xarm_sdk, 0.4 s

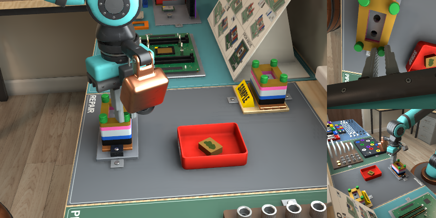R 547 242 82, -1 1 -100, 62 78 0, 14. Camera 851 -328 506, -31 78 -55, 94 35 -3
arm.set_servo_cartesian([546.9, 242.0, 81.8, 180.0, -0.5, 141.4])
arm.set_gripper_position(105)

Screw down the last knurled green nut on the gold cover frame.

arm.set_servo_cartesian([546.3, 242.4, 81.6, 180.0, -0.4, 109.9])
arm.set_gripper_position(0)
